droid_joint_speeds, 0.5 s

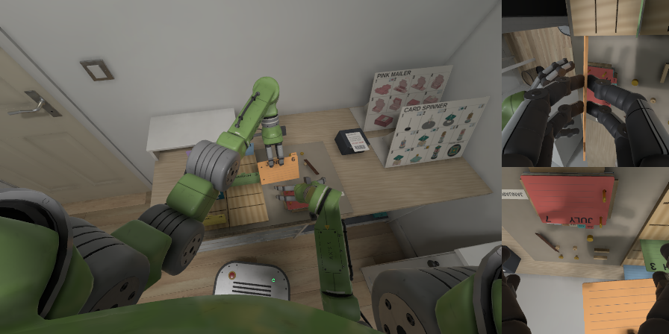R joints -8 -42 42 106 154 87 56, 445 -151 156, 54 6 -84, -25 96 -9, 126, tips 18 -91 135, 18 90 135, -18 91 136, -18 -90 136. L joints -19 31 50 12 83 -147 -85, 503 -46 231, -45 -22 -87, 87 13 -48, 0, tips 18 5 146, 18 -7 146, -18 -6 145, -18 6 145. Torso joints 804. Base. Camera 102 6 855, 51 5 -86, 10 -99 0

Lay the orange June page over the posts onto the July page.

[-0.46, -0.12, -0.24, 0.26, -0.19, -0.75, 0.79, 0.00, 0.000, 0.000, 0.000, 0.000, 0.000, 0.000, 0.000, 0.000, 0.000, 0.000, 0.000, 0.000, -0.02, 0.17, -0.22, 0.00, -0.01, 0.06, -0.05, 1.00, 0.000, 0.000, 0.000, 0.000, 0.000, 0.000, 0.000, 0.000, 0.000, 0.000, 0.000, 0.000, 0.001, 0.000, 0.000, 0.000]
